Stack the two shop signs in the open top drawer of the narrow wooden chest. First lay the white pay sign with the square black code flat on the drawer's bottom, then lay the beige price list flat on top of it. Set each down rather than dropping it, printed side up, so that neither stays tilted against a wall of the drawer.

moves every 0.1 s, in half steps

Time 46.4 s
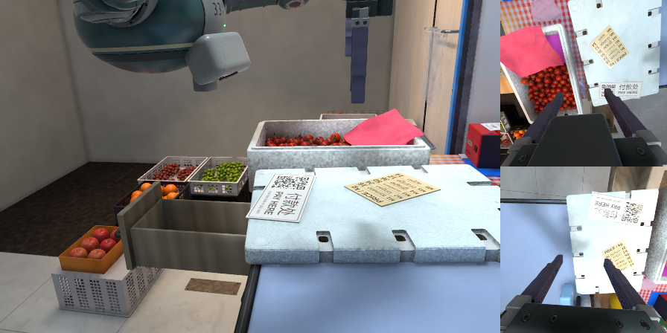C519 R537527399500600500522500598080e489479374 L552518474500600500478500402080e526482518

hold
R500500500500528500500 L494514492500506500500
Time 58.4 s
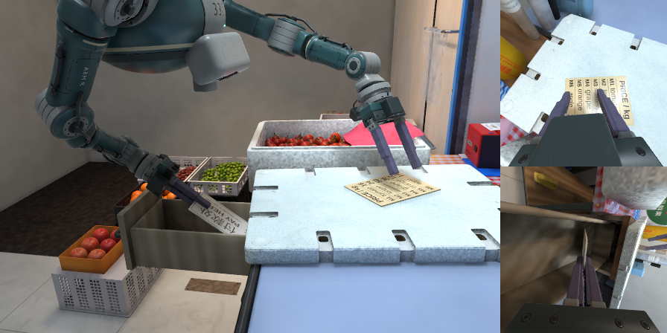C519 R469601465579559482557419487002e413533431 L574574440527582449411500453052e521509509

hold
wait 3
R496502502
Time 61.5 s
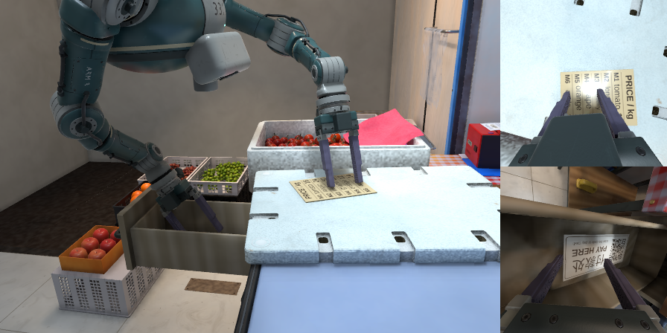C519 R466622466550586488584449481080e417534434 L542582445509594466403500477052e521510516

R482502504503500512500 L401512524523522507500
R486484502 L400512522523520507500
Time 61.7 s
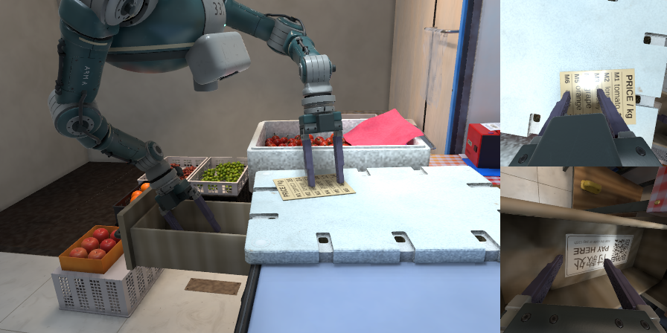C519 R464621466547588490586452481080e416534435 L533582447505596472401500484052e521509516

R494464501500500500500 L401512524522520505500
R499440498498500490500 L400512522524520504500e501500478
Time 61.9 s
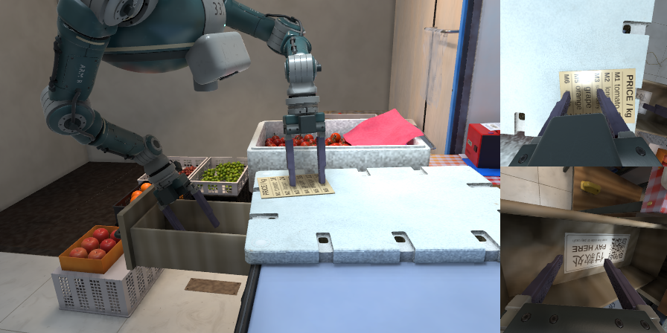C519 R464617466548587490585451481080e414532434 L523582449502598479400500491052e521509515

R505422497496500482500 L404512522523520502500
R511424495494498477500 L421510519519516502500
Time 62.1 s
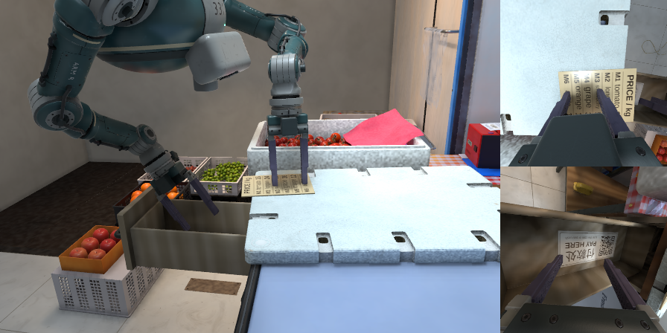C519 R465608466554584489582445482080e409529433 L514582450501599487400501498052e521509512

R514436491494498472497 L441510516514512502500
R517452490494496468500 L466510511
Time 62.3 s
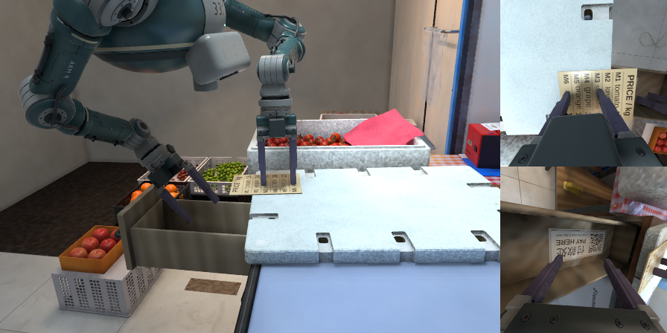C519 R467602465562577487576437484080e406528431 L510582451500600491400500501052e521510510

R518468487495494465500
R518476487494494463500
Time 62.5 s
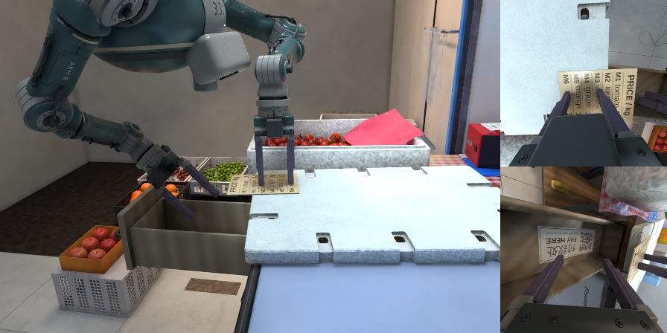C519 R469599463572568487567427487077e406529428 L509582451500600491400500501052e521510510

R517476485495494465478
R516474486495494465500
